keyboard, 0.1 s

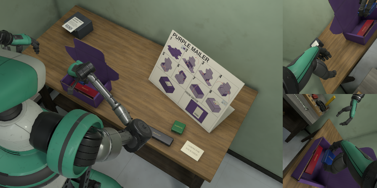R -285 1162 837, 17 95 25, -82 0 57, 50, tips 15 15 124, 24 80 125, 7 80 125, -10 43 56, -22 41 51. L -550 1151 979, 1 100 0, -82 1 -57, 50, tips 15 -14 124, 21 -80 125, 4 -80 125, -13 -80 122, -27 -82 109. Base. Camera 2103, 0 84 54, 100 0 0

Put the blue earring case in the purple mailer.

R> x15
